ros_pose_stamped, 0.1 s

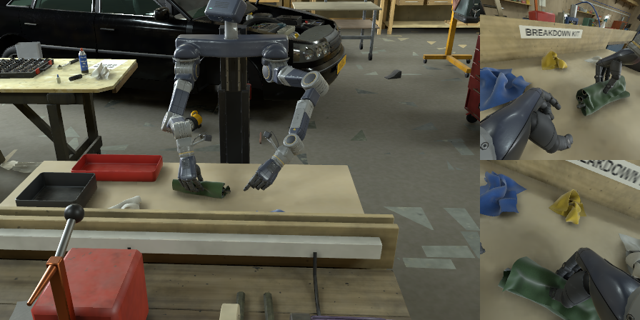R 660 -87 858, -23 32 -92, 96 -10 -27, 10, tips 15 23 125, 21 49 125, 4 48 126, -13 50 121, -28 50 109. L 630 104 863, -19 -64 -75, -96 28 0, 36, tips 15 -11 124, 15 -82 125, 6 -43 74, -10 -40 66, -21 -39 60. Base. Camera 2276 159 1744, -90 -5 -43, -5 100 -1
right_pose: {position: {x: 0.6598, y: -0.0872, z: 0.8585}, orientation: {x: -0.742, y: -0.640, z: -0.017, w: 0.200}}
right_gripper: {position: 0.0099}
right_thumb: {thumb_x: 0.0152, thumb_y: 0.0234, thumb_z: 0.1252}
right_index: {index_x: 0.0210, index_y: 0.0489, index_z: 0.1252}
right_middle: {middle_x: 0.0037, middle_y: 0.0477, middle_z: 0.1255}
right_ring: {ring_x: -0.0126, ring_y: 0.0499, ring_z: 0.1213}
right_little: {little_x: -0.0276, little_y: 0.0495, little_z: 0.1094}
left_pose: {position: {x: 0.6298, y: 0.1036, z: 0.8634}, orientation: {x: 0.561, y: -0.747, z: 0.214, w: 0.285}}
left_gripper: {position: 0.0363}
left_thumb: {thumb_x: 0.0150, thumb_y: -0.0115, thumb_z: 0.1241}
left_index: {index_x: 0.0148, index_y: -0.0822, index_z: 0.1255}
left_middle: {middle_x: 0.0062, middle_y: -0.0433, middle_z: 0.0744}
left_ring: {ring_x: -0.0102, ring_y: -0.0403, ring_z: 0.0660}
left_little: {little_x: -0.0214, little_y: -0.0391, little_z: 0.0598}
base: {forward: 0.0000, left: 0.0000, turn_left: 0.000}

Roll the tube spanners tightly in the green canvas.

right_pose: {position: {x: 0.6597, y: -0.0866, z: 0.8563}, orientation: {x: -0.742, y: -0.640, z: -0.018, w: 0.199}}
right_gripper: {position: 0.0003}
right_thumb: {thumb_x: 0.0156, thumb_y: 0.0375, thumb_z: 0.1226}
right_index: {index_x: 0.0200, index_y: 0.0423, index_z: 0.1229}
right_middle: {middle_x: 0.0044, middle_y: 0.0439, middle_z: 0.1241}
right_ring: {ring_x: -0.0124, ring_y: 0.0490, ring_z: 0.1209}
right_little: {little_x: -0.0273, little_y: 0.0498, little_z: 0.1090}
left_pose: {position: {x: 0.6262, y: 0.0924, z: 0.8584}, orientation: {x: 0.561, y: -0.747, z: 0.214, w: 0.285}}
left_gripper: {position: 0.0362}
left_thumb: {thumb_x: 0.0150, thumb_y: -0.0116, thumb_z: 0.1241}
left_index: {index_x: 0.0148, index_y: -0.0826, index_z: 0.1255}
left_middle: {middle_x: 0.0062, middle_y: -0.0432, middle_z: 0.0744}
left_ring: {ring_x: -0.0103, ring_y: -0.0403, ring_z: 0.0666}
left_little: {little_x: -0.0205, little_y: -0.0387, little_z: 0.0599}
